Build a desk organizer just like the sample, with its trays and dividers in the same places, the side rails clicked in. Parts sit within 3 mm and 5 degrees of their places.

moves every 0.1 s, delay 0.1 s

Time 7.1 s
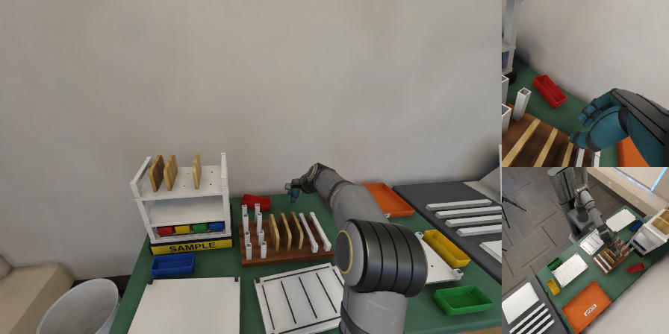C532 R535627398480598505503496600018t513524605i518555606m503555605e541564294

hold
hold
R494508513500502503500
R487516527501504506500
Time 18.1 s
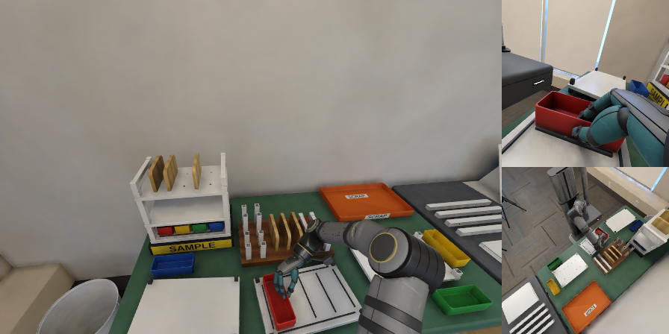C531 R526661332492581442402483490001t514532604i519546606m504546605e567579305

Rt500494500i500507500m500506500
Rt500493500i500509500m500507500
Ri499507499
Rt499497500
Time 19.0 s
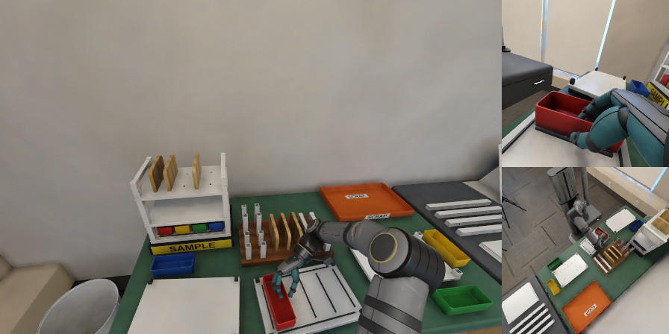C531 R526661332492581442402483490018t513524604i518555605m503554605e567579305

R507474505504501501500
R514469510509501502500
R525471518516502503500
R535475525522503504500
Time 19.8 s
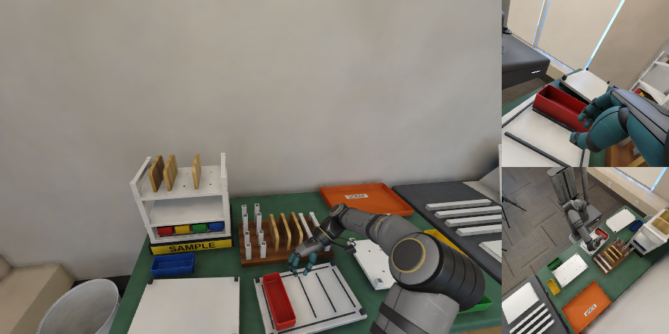C531 R540649344485594470403481489018t513524604i518555605m503554605e570572296

R526499520516502503500
hold
R506500505504501500500
hold
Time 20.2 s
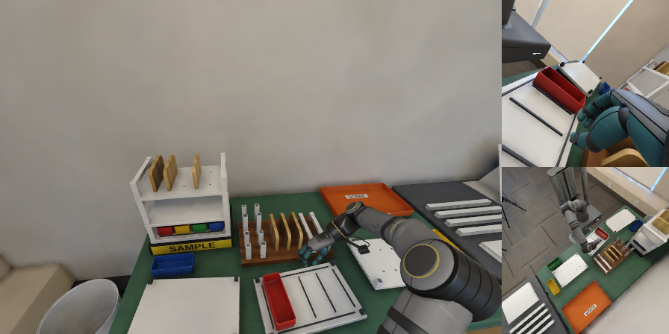C531 R548648350481597487403480488018t513524604i518555605m503554605e573573294

hold
hold
hold
B500496500
B500488500
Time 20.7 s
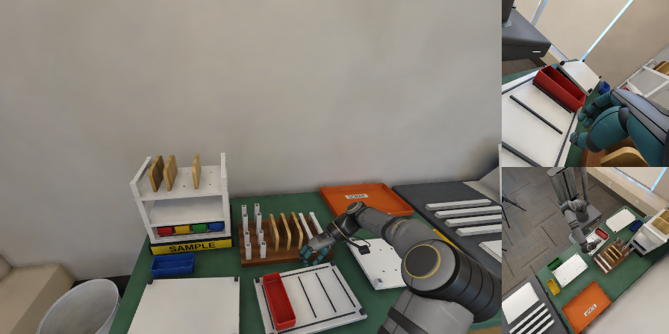C531 R548648350482598488403480488018t513524604i518555605m503554605e573573293

B500478499
B500469499
B500460499
B499452499
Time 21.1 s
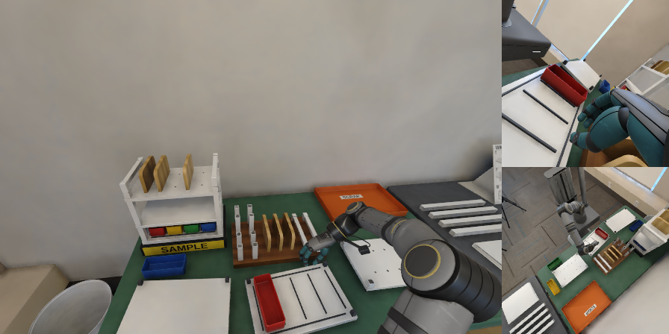C531 R550651352482598488403480488018t513524604i518555605m503554605e574575295

B499445498
B499439498
B500433498
B500429497
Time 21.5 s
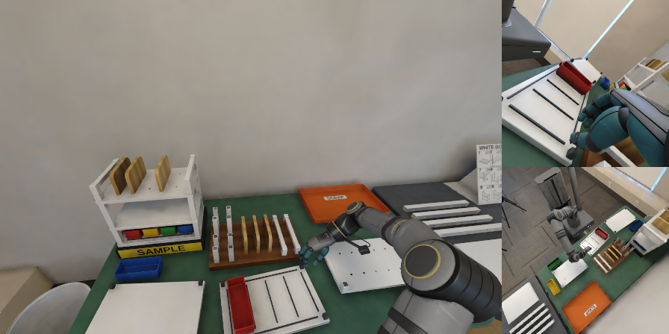C531 R551653355482598488403480488018t513524604i518555605m503554605e573578297

B499426497
B499423497
B499422498
B500422498
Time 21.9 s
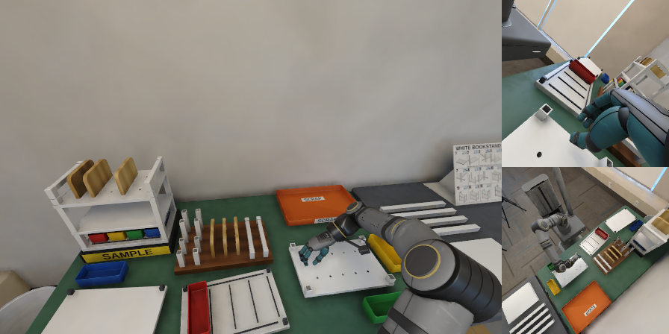C531 R551650351482598488403480488018t513524604i518555605m503554605e572575293

B499424498
B499427497
B499431497
B500436498
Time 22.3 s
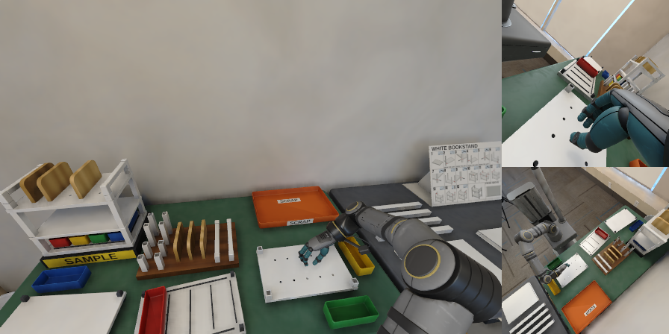C531 R552651352481598488403480488018t513524604i518555605m503554605e574575295

B500441499
B499448499
B499456498
B500464498
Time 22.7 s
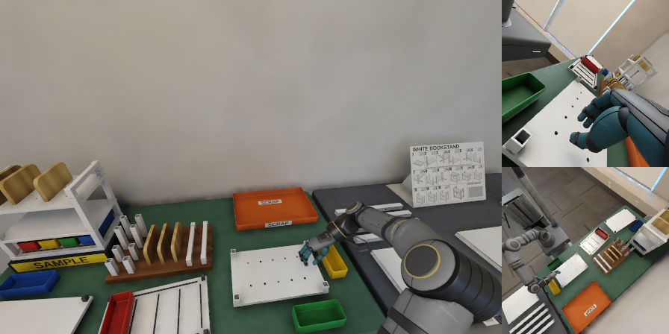C531 R550650356481597488403480488018t513524604i518555605m503554605e572575298

B500473499
B500482500
hold
hold
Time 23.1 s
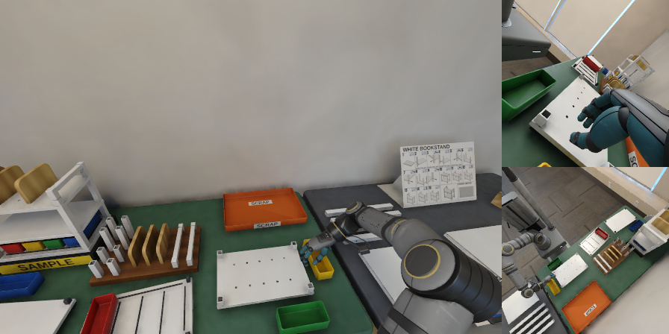C531 R547650351481598488403480488018t513524604i518555605m503554605e571575294

hold
hold
hold
R512501511502500500500
R525503523503499501500
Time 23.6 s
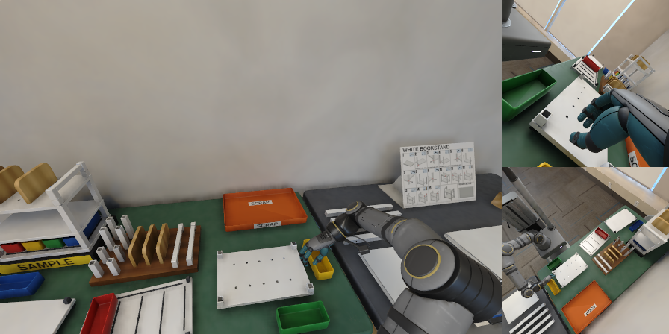C531 R547650351482598488403480488018t513524604i518555605m503554605e572575294

R539506536505499501500
R547509543506498502500
R546511542506499502500
R540511536506499501500
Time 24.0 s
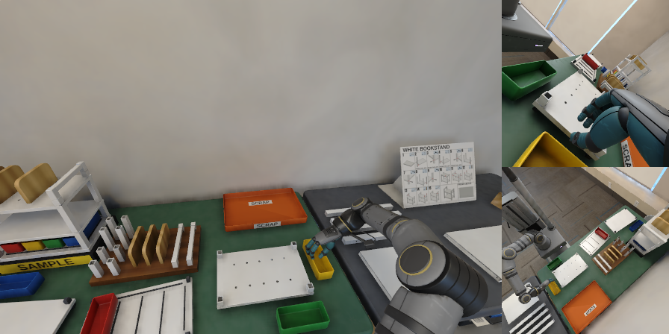C532 R555654358480598491403479486018t513524604i518555605m503554605e575585298

R528509524
hold
hold
hold
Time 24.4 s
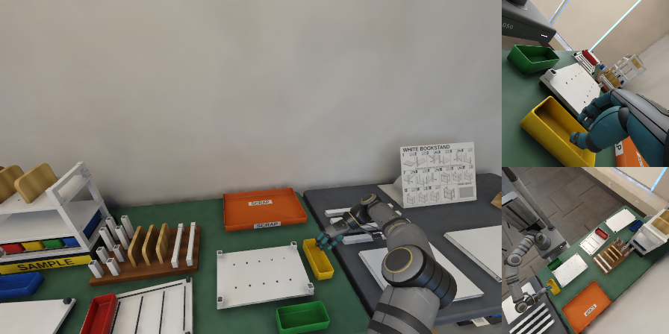C531 R565654368479598496404479484018t513524604i518555605m503554605e576594306

R501500501
hold
hold
R502510500
R503520500501500500500
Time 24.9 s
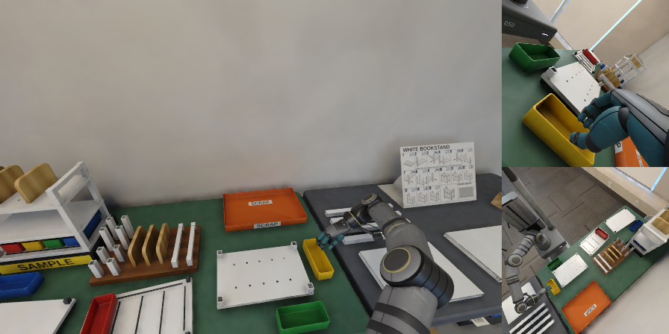C531 R566654369480598496403479484018t513524604i518555605m503554605e576594306

R504528500
R503531500
R502527500
R501522501
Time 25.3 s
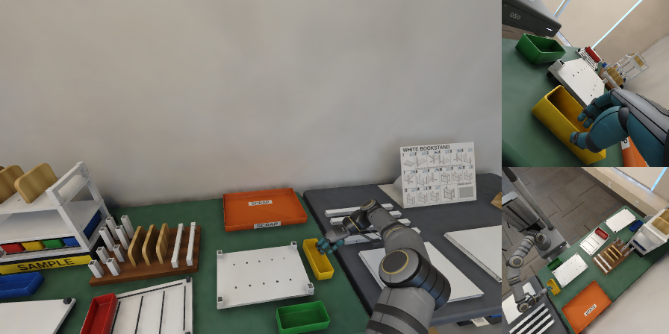C531 R567662369479598497403479484018t513524604i518555605m503554605e577597307

R500514500
hold
hold
Rt500503500i500499500m500497500
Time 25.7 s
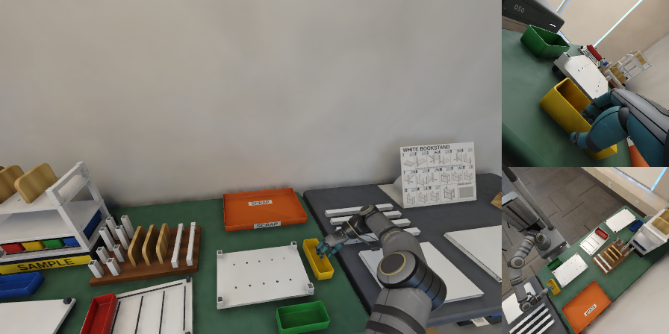C531 R567667369479598497403479484018t513524604i518555605m503554605e578600308

Rt500505500i500496500m500495500
Rm500495500
Rt500505500i500496500m500495500
Rt500504500i500496500m500495500
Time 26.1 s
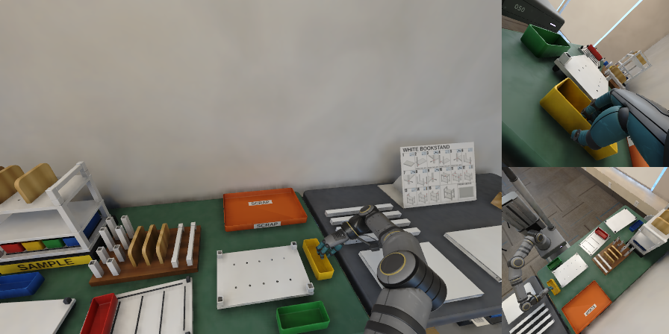C531 R567667369479598497403479484009t513528604i518551605m503550605e578600308

Rt500504500i500496500m500494500
Rt500504500i500496500m500494500
Rt500504500i500496500
Rt500499500i500496500m501500499
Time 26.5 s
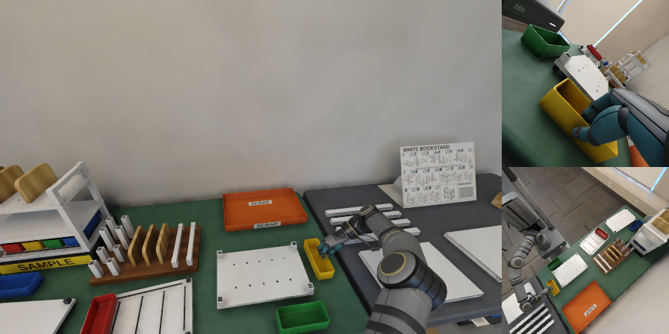C531 R567667369479598497403479484001t513532605i518547605m503545606e578600308

Ri500495500
Rt500505498i500499499m501496498
Rt501511497i500498498m500494498
Rt501514495i499496497m500493498
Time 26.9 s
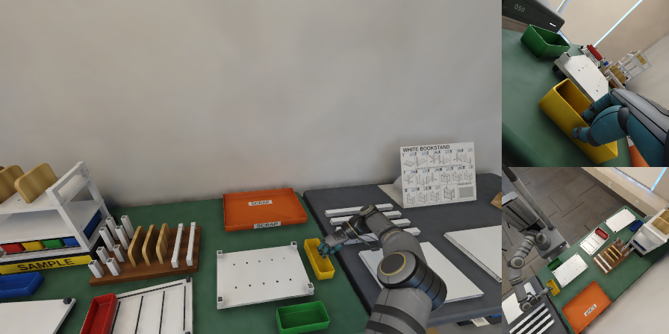C531 R567667369480598497403479484000t513531605i518544605m504544605e578600308

Rt501513496i499495498
Ri499493498
Rt501511496
Ri500493497
hold
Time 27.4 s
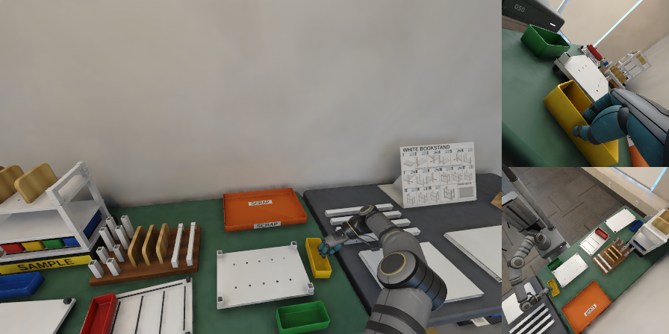C531 R567667369480598497403479484000t513533604i517545605m503543606e578600308

hold
R499489501
R498477500
R494461499
R487450495499500501500
R474445490
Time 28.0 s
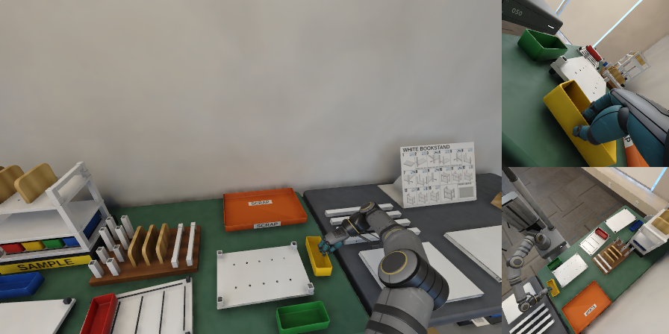C531 R567662369480598497403480484000t513533604i517545605m503543606e577598307

R462446485t499511496
R449451481499499501500
R441458477
R434466475
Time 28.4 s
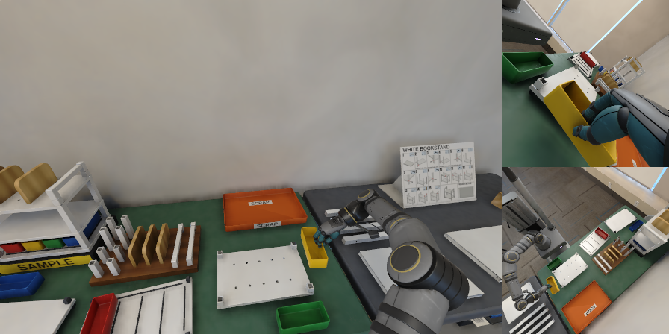C531 R558646365479598497404479484000t513533604i517545605m503543606e575585301

R430474474500499501500
R428483473
R426491472499498501500
R425498472
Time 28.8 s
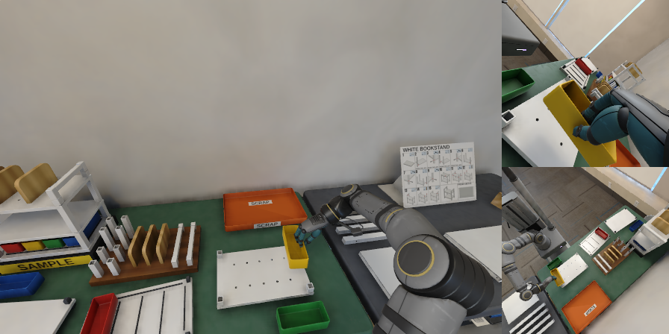C532 R538640357479598497404479483000t513533604i517545605m503543606e568574293

R425503472499498502500m500494496
R425507472
R426510472
R426512472500499501500
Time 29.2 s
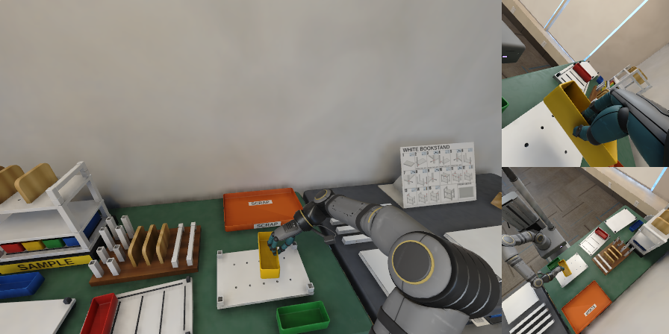C532 R516640349478597495404478481000t513533604i517545605m503543605e561567289

R426513473500499501500
R426513473
R426513474500499501500
R426512474500499501500
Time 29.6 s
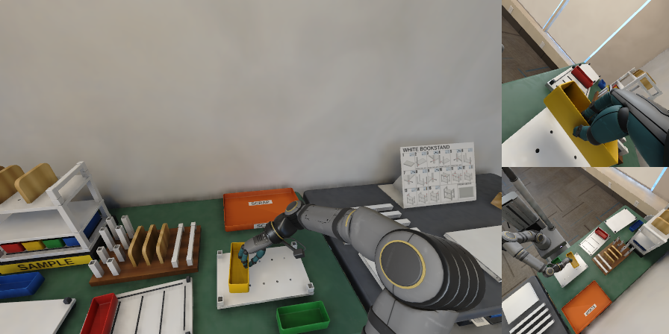C532 R494644341478597495405477480000t513533604i517545605m502543605e555565289

R426511474500498502500
R425509474
R424508475
R424506476
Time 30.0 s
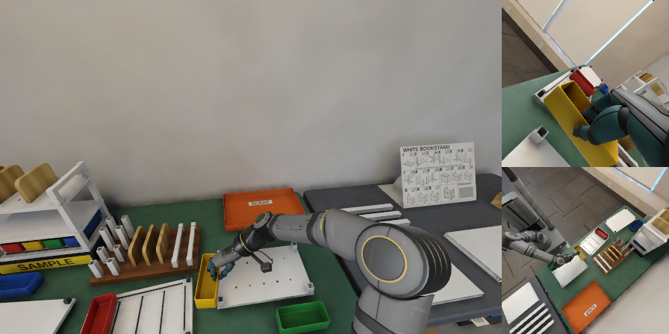C532 R473647333477597494405476479000t513533604i517545605m502543605e550566294

R423505477500499501500
R423504477500499502500
R422503479
R422502480500499502500
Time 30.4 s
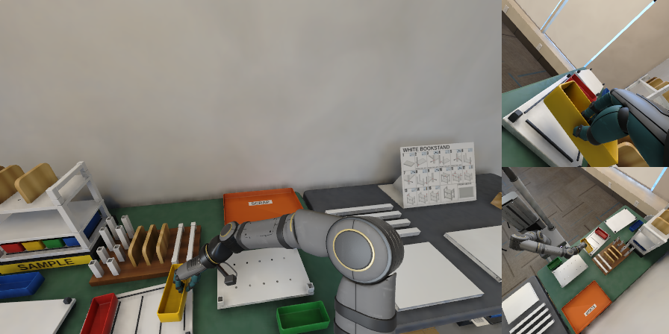C532 R450649326477597494406476478000t513533604i517545605m502543605e541569301

R423502482
R429501485t498510497i500494498m501493497
R439501488500499501500
R458501492
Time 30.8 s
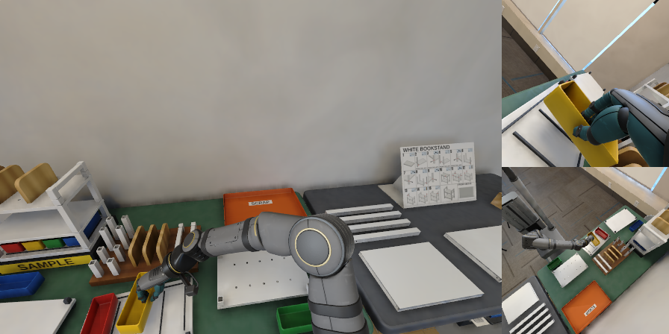C532 R428650320476597493406475477000t513533605i518545605m502543605e527574306

R476501496
R490500499501500501500
hold
hold
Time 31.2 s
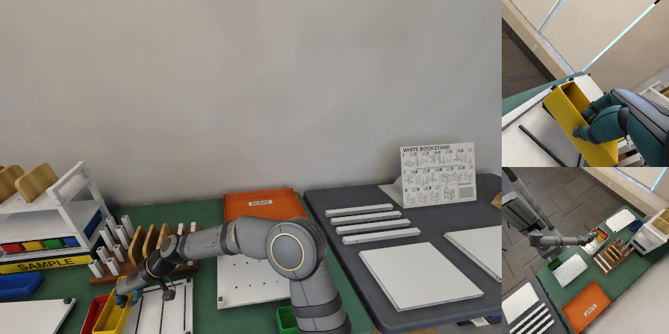C532 R418651318476597493406475476000t512533605i518545605m502542606e519577307

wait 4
R501498501
hold
hold
hold
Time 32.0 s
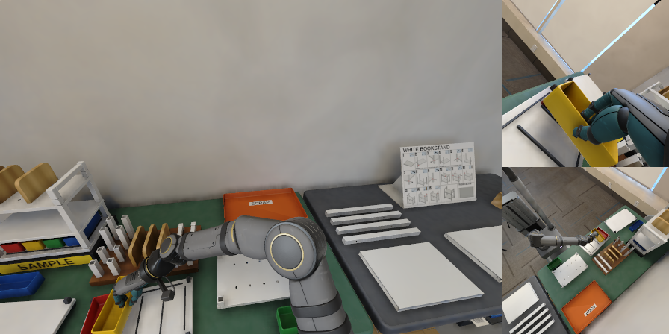C532 R417650318475597494406474476000t512533605i518545605m502542606e519577307

hold
R501499500500497500500
R501499499501494500500
R501499498501490500500
R501500498501488500500
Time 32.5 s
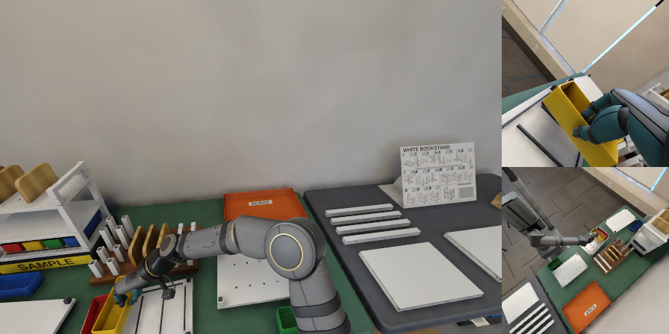C532 R417650318475597493407474473000t512533605i518545605m502542606e519577307

R500500498501488500500
R500500498501489500500
hold
hold
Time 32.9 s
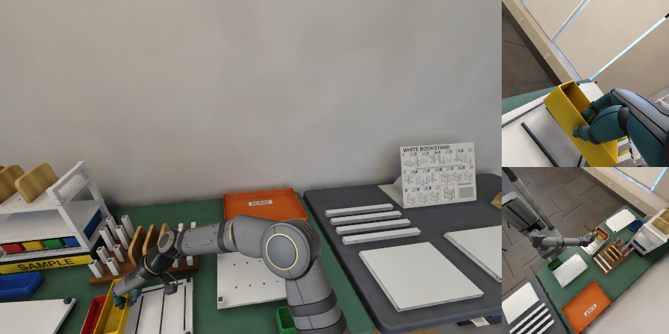C532 R417650318476597491411475462000t512533605i518545605m502542606e517579308

hold
R501499500500499500500
hold
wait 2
R501507500500499501500
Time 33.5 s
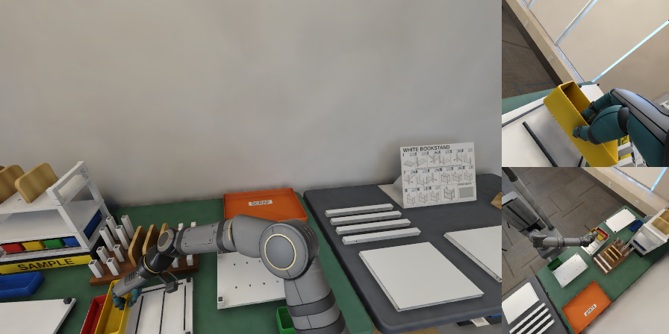C532 R417650317477597491412475460000t512533605i518545605m502542606e517579308

R501515501
R501524501
R500529501
R500529500
